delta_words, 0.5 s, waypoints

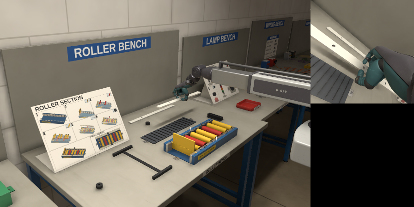R 158 574 1573, -1 100 1, -72 -1 69, 4, tips 18 30 104, 18 66 105, 7 33 70, -8 28 65, -17 31 57. Base. Camera 704, 0 35 94, 100 -1 0

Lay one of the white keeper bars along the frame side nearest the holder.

R right 25 down 5 near 186 tipnear 1 cw 1 close 4t500505498i501495498m500500500r500500498l501500501
